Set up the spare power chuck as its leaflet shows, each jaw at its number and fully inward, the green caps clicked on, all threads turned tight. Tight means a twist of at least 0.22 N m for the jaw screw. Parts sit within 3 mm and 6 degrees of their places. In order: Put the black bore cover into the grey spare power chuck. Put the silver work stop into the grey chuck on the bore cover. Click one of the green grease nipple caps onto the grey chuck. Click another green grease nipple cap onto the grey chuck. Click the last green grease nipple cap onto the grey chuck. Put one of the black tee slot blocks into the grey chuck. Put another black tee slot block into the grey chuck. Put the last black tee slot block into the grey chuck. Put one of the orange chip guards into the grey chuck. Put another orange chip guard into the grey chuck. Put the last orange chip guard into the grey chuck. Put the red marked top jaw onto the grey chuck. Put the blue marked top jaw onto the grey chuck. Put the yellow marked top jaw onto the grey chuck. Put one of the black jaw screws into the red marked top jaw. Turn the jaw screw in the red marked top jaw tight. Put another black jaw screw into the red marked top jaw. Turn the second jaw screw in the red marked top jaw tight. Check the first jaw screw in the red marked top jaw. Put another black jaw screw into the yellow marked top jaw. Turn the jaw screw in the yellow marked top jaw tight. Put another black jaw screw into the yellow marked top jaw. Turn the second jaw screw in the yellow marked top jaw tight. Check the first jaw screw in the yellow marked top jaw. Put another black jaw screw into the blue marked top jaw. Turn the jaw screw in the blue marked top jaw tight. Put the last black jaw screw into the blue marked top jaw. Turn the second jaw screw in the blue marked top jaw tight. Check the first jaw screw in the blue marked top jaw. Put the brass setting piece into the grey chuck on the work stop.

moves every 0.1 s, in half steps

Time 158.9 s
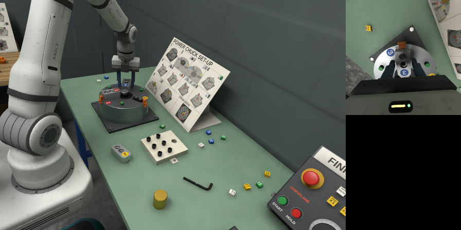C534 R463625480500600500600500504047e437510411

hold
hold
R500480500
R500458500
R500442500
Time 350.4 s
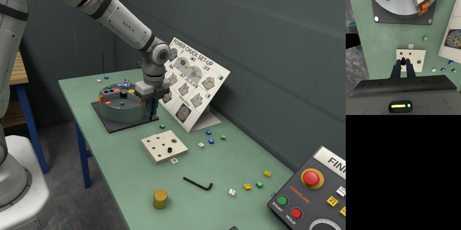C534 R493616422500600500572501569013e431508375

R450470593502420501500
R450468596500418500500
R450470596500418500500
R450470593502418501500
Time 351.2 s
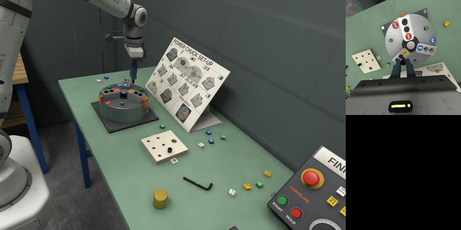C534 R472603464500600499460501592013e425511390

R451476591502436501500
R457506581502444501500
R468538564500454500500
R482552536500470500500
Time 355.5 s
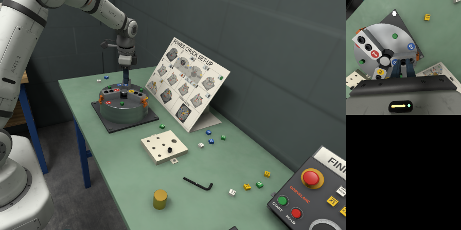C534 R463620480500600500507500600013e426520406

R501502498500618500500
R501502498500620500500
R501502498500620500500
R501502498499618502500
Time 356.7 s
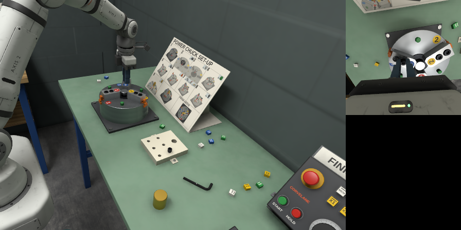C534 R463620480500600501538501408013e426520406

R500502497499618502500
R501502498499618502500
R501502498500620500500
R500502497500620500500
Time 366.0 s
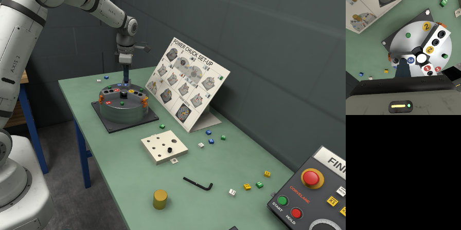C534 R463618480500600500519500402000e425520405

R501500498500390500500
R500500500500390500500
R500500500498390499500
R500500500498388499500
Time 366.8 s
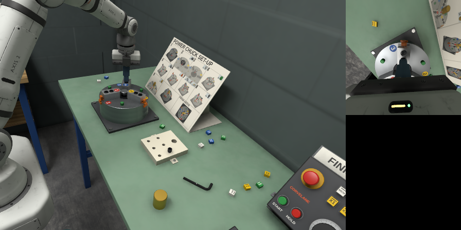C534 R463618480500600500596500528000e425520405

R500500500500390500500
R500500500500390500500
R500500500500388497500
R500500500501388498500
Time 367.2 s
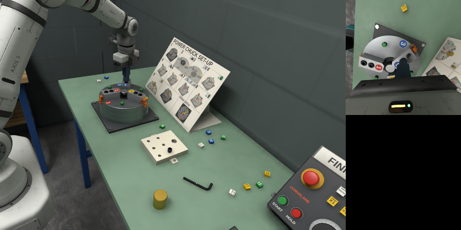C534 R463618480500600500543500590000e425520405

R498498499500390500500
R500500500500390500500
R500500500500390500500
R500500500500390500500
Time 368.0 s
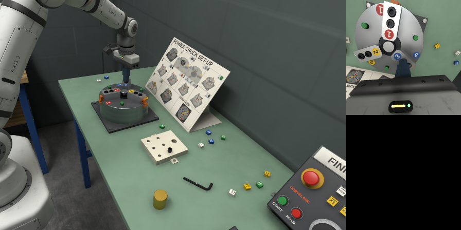C534 R463619480500600500424500565000e426520406

R500518500500590500500
R500518500500608500500
R500518500499612502500
R501518498499614502500
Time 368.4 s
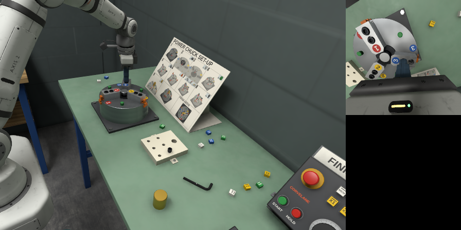C534 R463619480500600501486499599000e425520406

R501518498499614502500
R501518498499614502500
R501518498499614502500
R501518498499614502500
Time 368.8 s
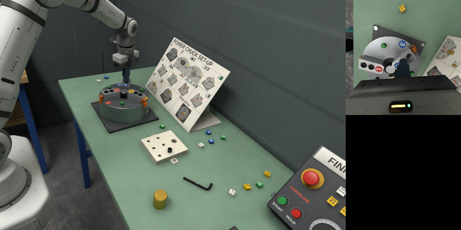C534 R463619480500600501564499577000e426520406

R501518498499614502500
R501518498499614502500
R501518498499612502500
R501518498499612502500
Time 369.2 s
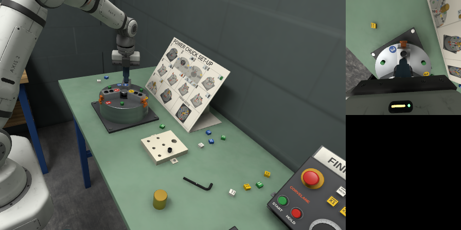C534 R463619480500600501600500504000e426520406

R501518498499614502500
R501518498499614502500
R501518498499614502500
R501518498499614502500
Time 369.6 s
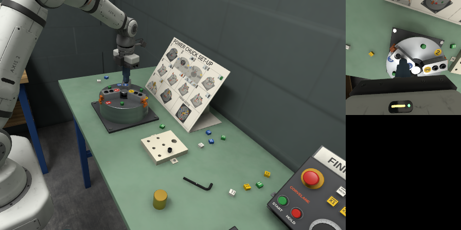C534 R463619480500600501570501429000e426520406

R501518498499614502500
R500518497499614502500
R500518497499614502500
R500518497499612502500
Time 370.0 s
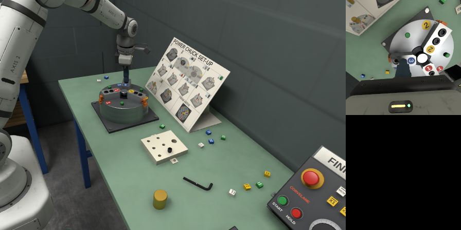C534 R463619480500600501494501400000e426520406

R500518497499612502500
R500518497499614502500
R500518497499614502500
R500518497499614502500
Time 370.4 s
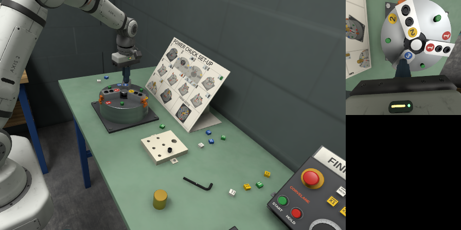C534 R463619480500600501422501437000e426520406

R500518497499614502500
R498518499499614502500
R498518499499606502500
R500518500499566502500
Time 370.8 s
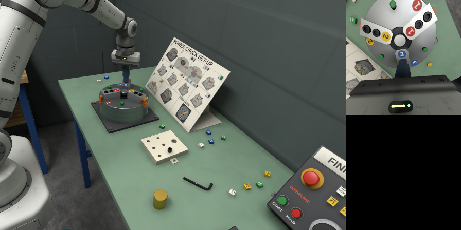C534 R463619480500600501401500513000e425520406

R500518500499526502500
hold
hold
R500506500
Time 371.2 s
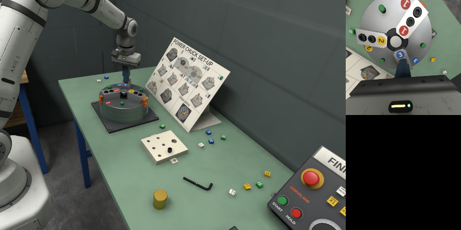C534 R463619480500600501403500524000e426520406

R500496500500494500500
R500494500500454500500
R500496497500412500500
R500500500500394500500
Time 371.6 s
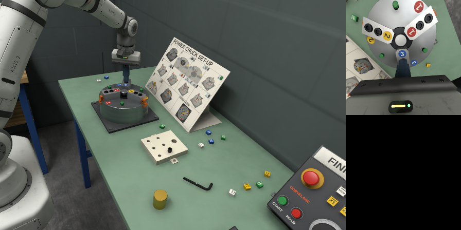C534 R463618480500600500400500490000e425520405

R500500500500390500500
R500498500500390500500
R498498499500390500500
R500500500501388498500
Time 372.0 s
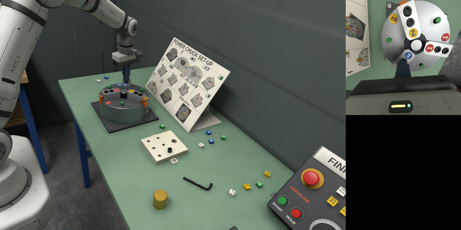C534 R463618480499600500440500420000e425520405

R500502500501388498500
R500500500498390499500
R500500500498390499500
R500500500500388500500
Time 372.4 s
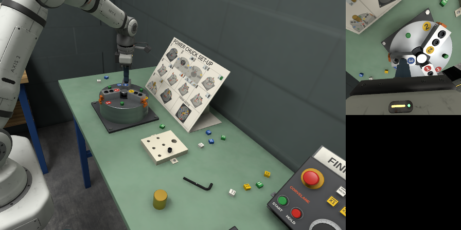C534 R463618480500600500519500402000e425520405

R498500499500388500500
R500500500500390500500
R500500500498390499500
R501500498498390499500
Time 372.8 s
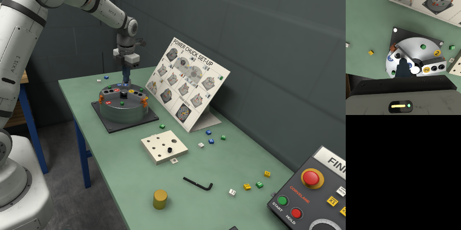C534 R463619480500600500585500448000e425520405

R498500499500388500500
R500500500500388500500
R500500500500390500500
R500500500500390500500
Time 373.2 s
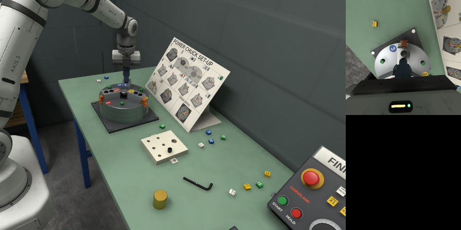C534 R463619480500600500596500528000e425520405

R500500500500390500500
R500500500498390499500
R500500500498388499500
R500498500500388500500
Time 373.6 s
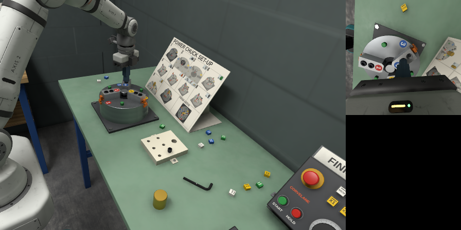C534 R463619480500600499543501590000e425520406

R500498500500390500500
R500500500500390500500
R498500499500388500500
R500500500500388500500
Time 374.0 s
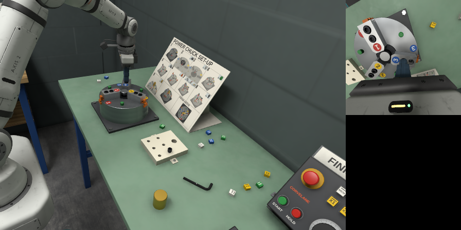C534 R463619480500600499462501593000e425520406

R500502500500398500500
R500512500500436500500
R500520500500484500500
R501518498502542501500
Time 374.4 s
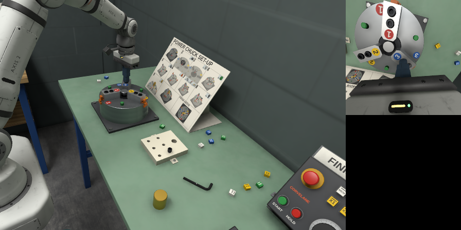C534 R463619480500600500424500565000e426520406

R501518498500588500500
R501518498499610502500
R501518498499614502500
R501518498499614502500
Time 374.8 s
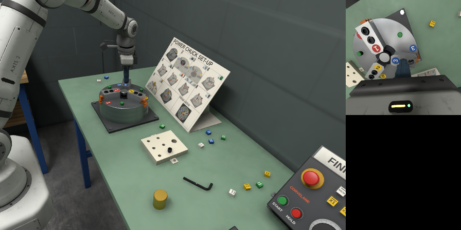C534 R463619480500600501486499599000e426520406

R501518498499614502500
R501518498499614502500
R501518498497614500500
R501518498497614500500
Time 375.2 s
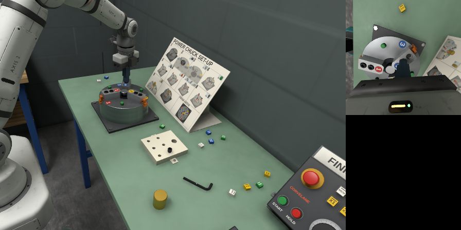C534 R463619480500600500564500577000e426520406

R501518498500614500500
R501518498500614500500
R501518498499614502500
R501518498499612502500
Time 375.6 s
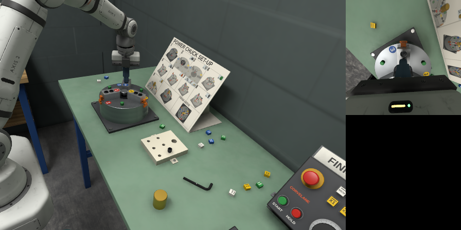C534 R463619480500600500600500504000e426520406

R501518498499612502500
R501518498499614502500
R501518498499614502500
R501518498499614502500
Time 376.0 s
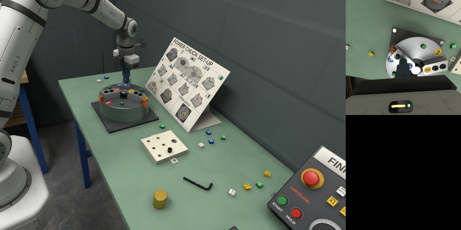C534 R463619480500600500570500429000e426520406

R501518498500614500500
R501518498500614500500
R501518498499614502500
R501518498499614502500
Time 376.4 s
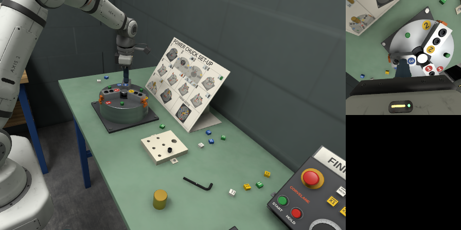C534 R463619480500600500494500400000e426520406

R500518497499614502500
R500518497500614500500
R500518497499614502500
R500518497499612502500
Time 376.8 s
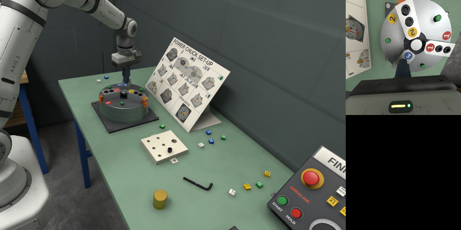C534 R463619480500600501422501437000e426520406

R500518497499612502500
R500518497499614502500
R500518497499608502500
R500518497499568502500
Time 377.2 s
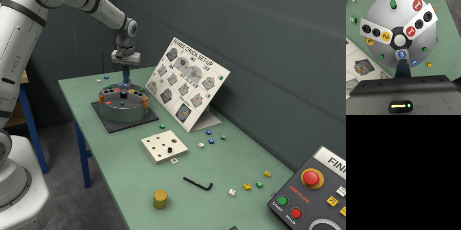C534 R463619480500600501401500513000e426520406

R498518499499526502500
hold
hold
R500508497
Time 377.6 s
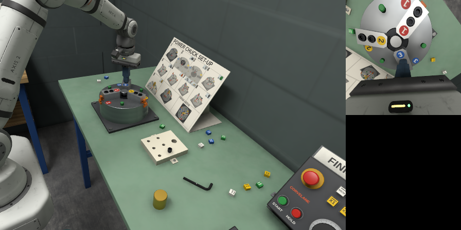C534 R463619480500600501403500524000e426520406

R500498497499494502521
R500496497500456500500
R500496497501414498500
R500498500498396499500
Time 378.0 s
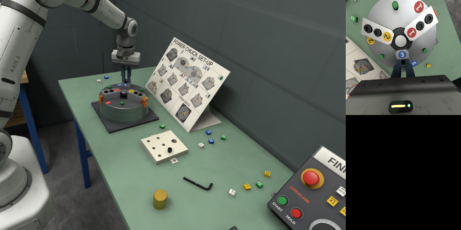C534 R463619480500600501400500491016e425520405

R502500501498392499500
R500500500500392500500
R498500499500392500500
R500500500500390500500
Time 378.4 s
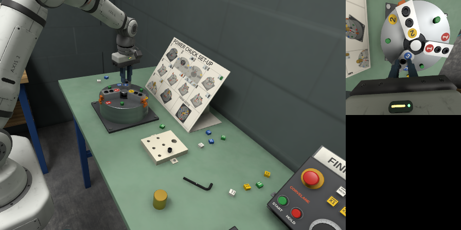C534 R463619480500600500438500421021e425520405

R500500500500390500500
R500500500500392500500
R500500500500392500500
R500500500498390499500
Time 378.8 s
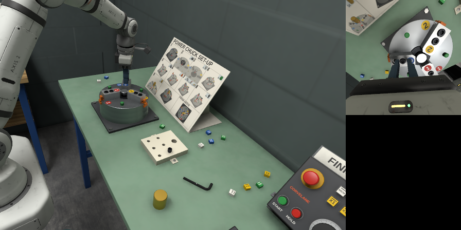C534 R463619480500600500515500401021e425520405

R500500500498390499500
R498500499500392500500
R500500500500392500500
R500500500500390500500
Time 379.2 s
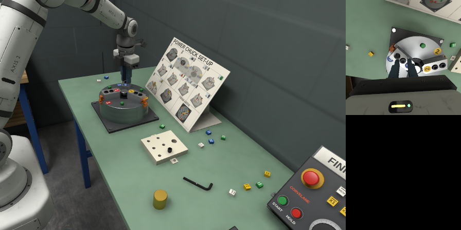C534 R463619480500600500583500444021e425520405

R500500500500390500500
R500500500500392500500
R500500500498400499500
R500504500498436499500
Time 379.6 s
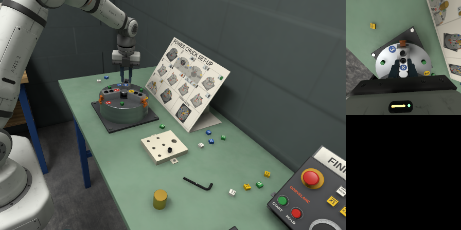C534 R463619480500600500598500520021e426520406

R498508499500476500500
hold
hold
R500500500
hold
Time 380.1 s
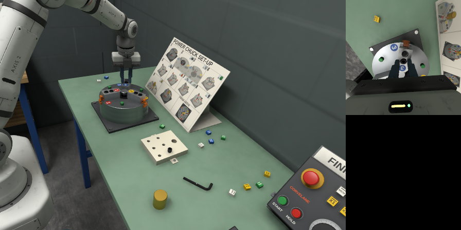C534 R463620480500600500595500530021e426520406

R500500500500500500479
hold
hold
hold
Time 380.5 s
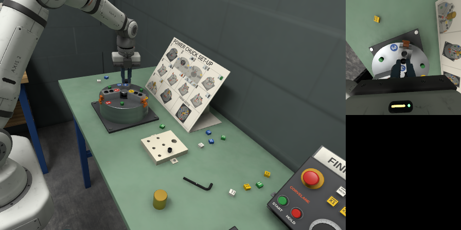C534 R463620480500600500595500530013e426520406

R500500500500508500500
R500500500500540500500
R500500500500572500500
R500500500500588500500
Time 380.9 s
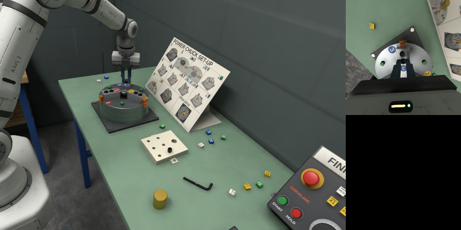C534 R463620480500600500600500502013e426520406

R500500500500592500500
R500500500500592500500
R501500498500592500500
R501500498500592500500
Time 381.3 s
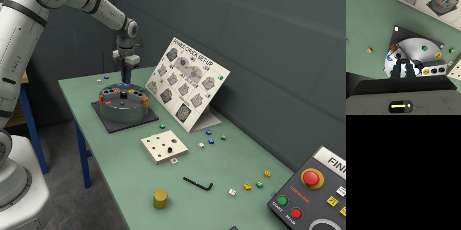C534 R463620480500600500578500438013e426520406

R503500500501590498500
R503500500501570498500
R503500500500550500500
R504500498500540500500
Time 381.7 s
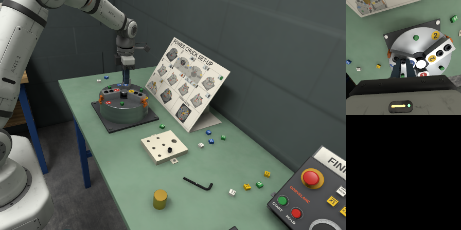C534 R463620480500600500536500407013e426520406

R504500498500538500500
R504500498500538500500
R504500498501536498500
R502500497501528498500
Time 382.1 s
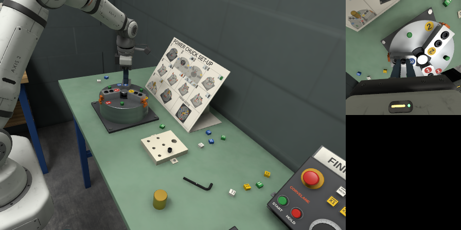C534 R463620480499600500509500400013e426520406

R500500500500496500500
hold
hold
hold
hold
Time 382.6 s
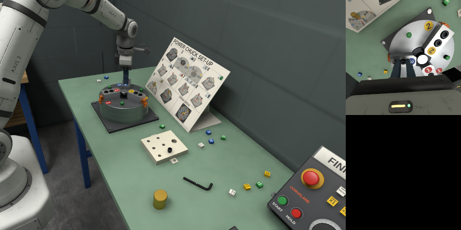C534 R463620480499600500511500401013e426520406

R501500498500512500500
R502498497500524500500
R502498497500520500500
hold
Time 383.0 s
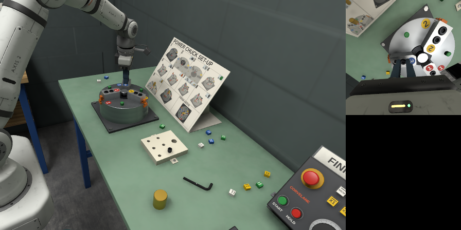C534 R463620480499600500501501400014e426520406

hold
R500500500500500500500
hold
hold
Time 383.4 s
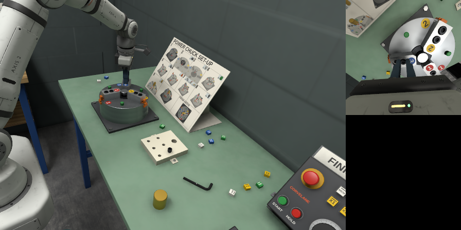C534 R463620480499600501500501400014e426520406

hold
R500500500500500500510
R500500500500500500508
hold
hold
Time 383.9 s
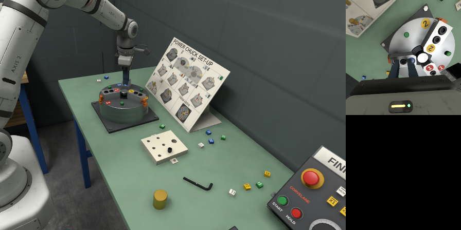C534 R463620480499600500501500400022e426520406

hold
hold
R503474492498498499508
R511450483498492499500
R529454457500480500500
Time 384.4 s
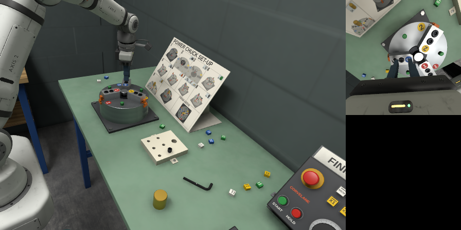C534 R465614478500600500505500400029e425519403

R548478429500468500500
R559498412500458500500
R561506406500450500500
R563510407498446499500
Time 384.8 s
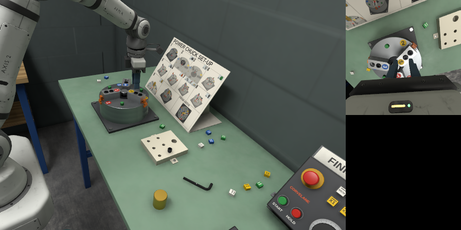C534 R478613458500600500538501407030e428513393

R564512405498442499500
R564512405498440499500
R564512405498438499500
R563512407498436499500
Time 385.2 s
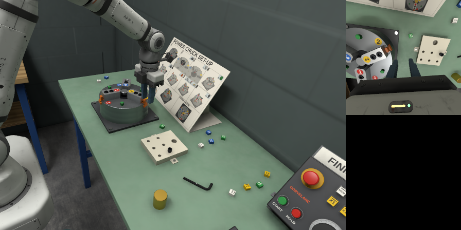C534 R491616438500600500575500433030e432511384

R563512407498438499500
R563512407498440499500
R563512407498442499500
R563518407498446499500
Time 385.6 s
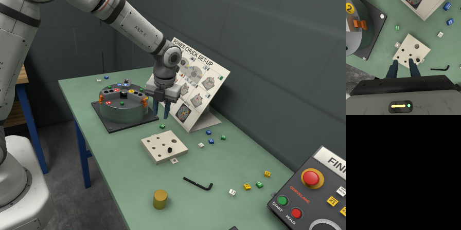C534 R505619418500600500596500472030e437511377

R560526410500450500500
R548550429499456502500
R534570450498464499500
R517568475498476499500
